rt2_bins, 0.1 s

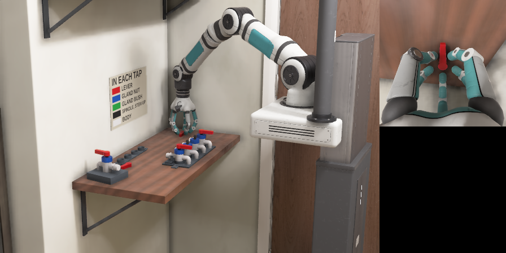R 659 -257 19, 0 0 -100, 78 -63 0, 44, tips 0 -30 147, 29 -9 147, 17 24 146, -17 24 147, -29 -9 147. Base. Camera -485 1873 666, 45 -86 -25, -89 -46 0

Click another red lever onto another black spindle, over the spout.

0 128 128 128 128 128 128 185 128 128 128 128 128 128 128 128 128 128 128 128 128 128 128 128 128 128
